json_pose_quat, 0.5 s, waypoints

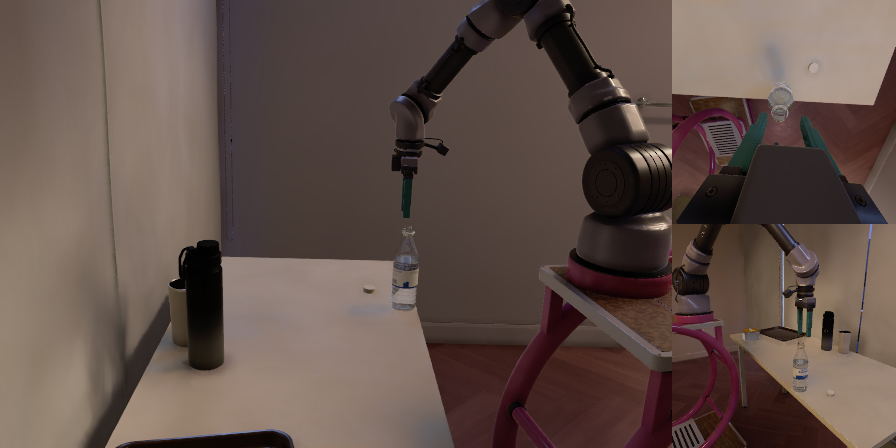R 476 -611 256, 0 0 -100, -21 -98 0, 48. Camera 961 996 723, -18 -94 -29, -98 18 3
{"arm": {"position": [0.476, -0.611, 0.256], "rotation": [0.001, 0.994, -0.107, 0.000], "gripper": 0.048}}

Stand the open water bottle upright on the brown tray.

{"arm": {"position": [0.471, -0.601, 0.245], "rotation": [-0.001, 0.994, -0.107, -0.001]}}
